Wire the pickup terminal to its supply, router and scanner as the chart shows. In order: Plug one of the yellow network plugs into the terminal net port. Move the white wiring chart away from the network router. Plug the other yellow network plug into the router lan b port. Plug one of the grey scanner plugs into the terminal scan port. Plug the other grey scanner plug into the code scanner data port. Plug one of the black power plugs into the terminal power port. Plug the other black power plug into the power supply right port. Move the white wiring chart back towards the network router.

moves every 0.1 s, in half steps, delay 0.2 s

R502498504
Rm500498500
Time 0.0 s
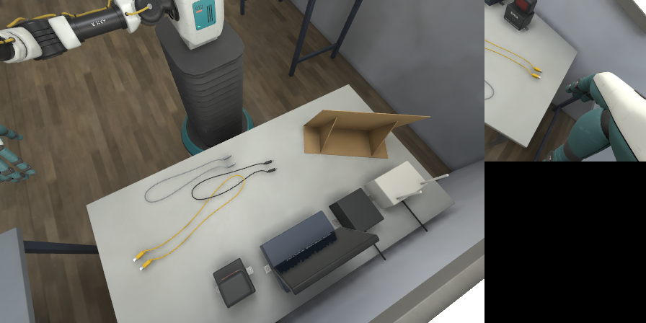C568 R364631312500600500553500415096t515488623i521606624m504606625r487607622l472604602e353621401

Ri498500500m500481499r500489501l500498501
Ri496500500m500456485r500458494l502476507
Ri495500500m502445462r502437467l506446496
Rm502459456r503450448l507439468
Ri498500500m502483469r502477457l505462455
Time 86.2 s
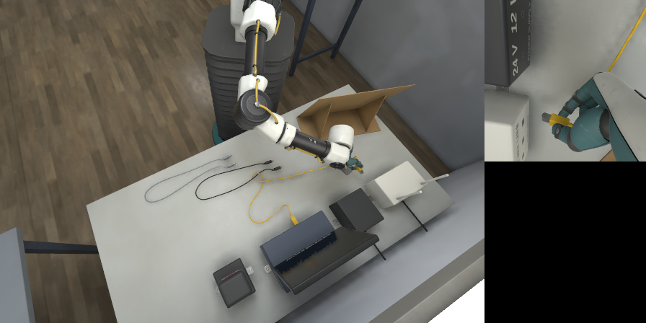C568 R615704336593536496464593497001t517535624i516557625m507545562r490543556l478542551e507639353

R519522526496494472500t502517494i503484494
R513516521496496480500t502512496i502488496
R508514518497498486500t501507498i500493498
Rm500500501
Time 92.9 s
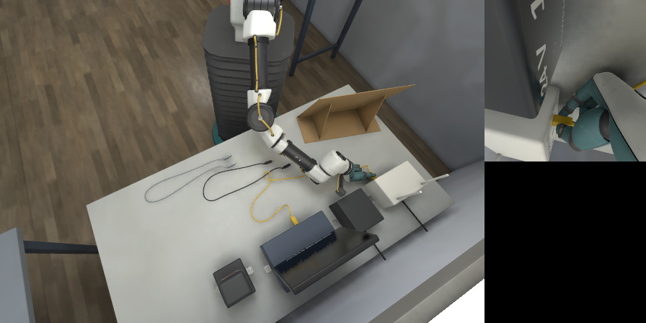C568 R630712328600504496497600509000t512537623i516558626m507545562r490543556l478542551e517667367

hold
hold
hold
R502492504t504524490i505473488m500500501
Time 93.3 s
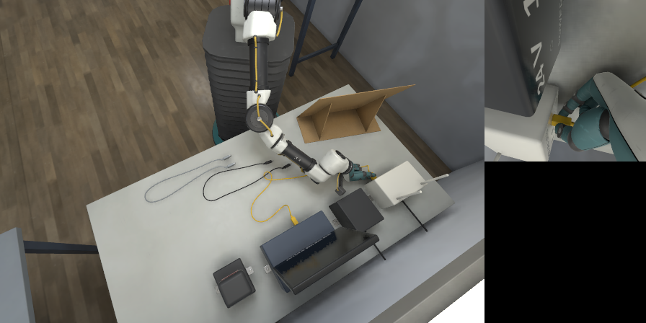C568 R630712328600504495497600509000t513537624i516558626m507545562r490543556l478542551e516666367

R501490501t503511496i502487494m500500502r500499502l501498502
R501488501497498503500t502496500i500502499m500499507r500498507l500499504
R501488501496500507500t502490501i499508500m500499510r500498509l500498505
R499488501492500514500t502488501i500508500
R494488500489500520500t500492501m499500505r500500504l500500502
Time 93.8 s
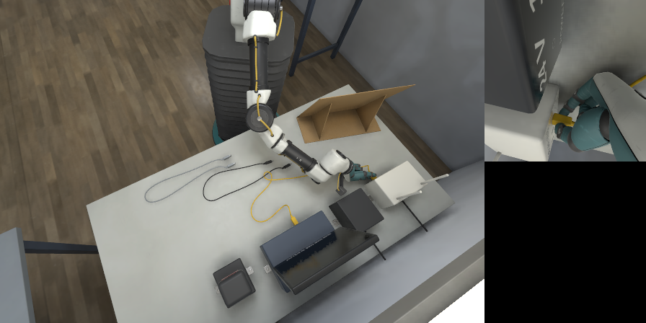C568 R630711328600505496495600508005t515534624i515563626m507544569r490540562l478540555e517666366

R487488496487500526500t500497500i500502499l500500502
R481484494486500530500i499500500m500500501
R479478494481500535500t500501500l501500502
R477472495480500536500i500499500
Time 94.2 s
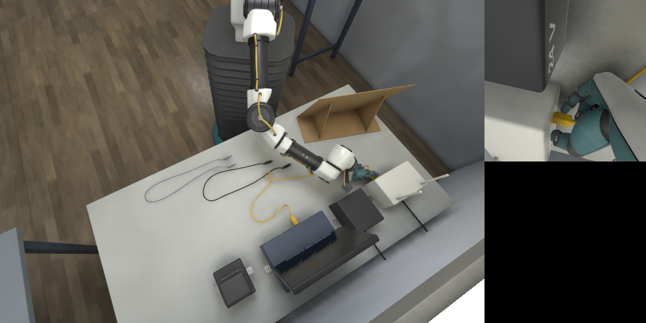C568 R628710327598520495480598500014t515526624i515568625m506544574r490540566l478539558e517661363

R483470501481500532500
R489470506485500527500l500499501
R495468512487500529500
R496462516483500533500
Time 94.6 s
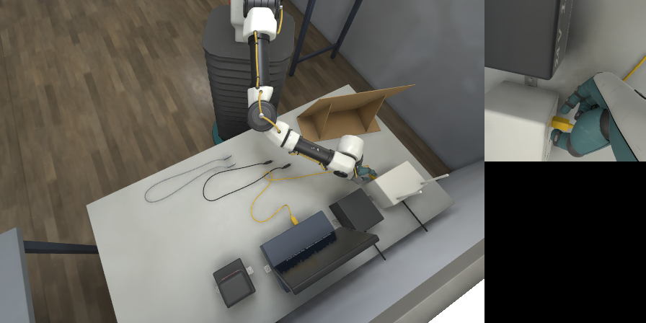C568 R625706326592539491460591488013t515527624i515567625m507544574r490540566l479539559e518655359

R496460516480500536500
R495456517480500536500
R496446519484502535500
R498434523493506529500
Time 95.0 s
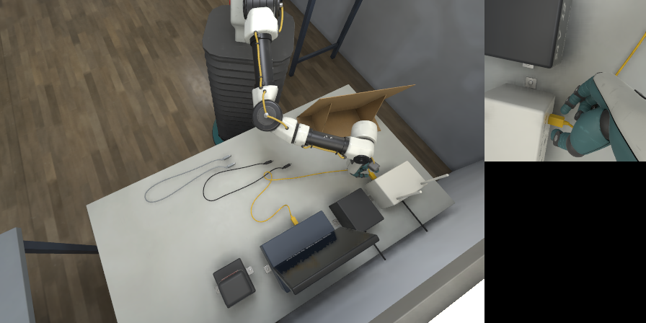C568 R623701328581557486442578479013t515527624i515567625m507544574r490540566l479539560e524654359

R502422524509510514500
R504418523523514496500
R505414518531516485500
R505416515533518482500
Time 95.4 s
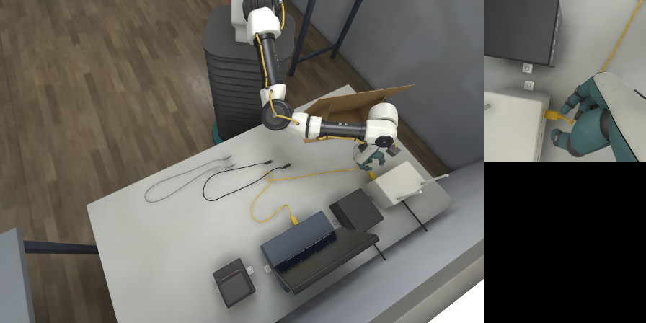C568 R624688332574565483432572484013t515527624i515567625m507544574r490540566l479539560e531653360

R506416514535518480500
R508418512533518479500
R508420512533518479500
R507422510532518480500
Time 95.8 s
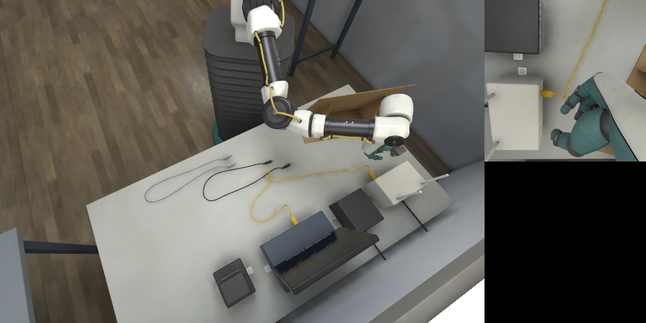C568 R625672335580559488441581509013t515527624i515567625m507544574r490540566l479539560e531645356

R506424508533516482500
R507424507532516480500
R507426507533518479500
R507426507533518479500
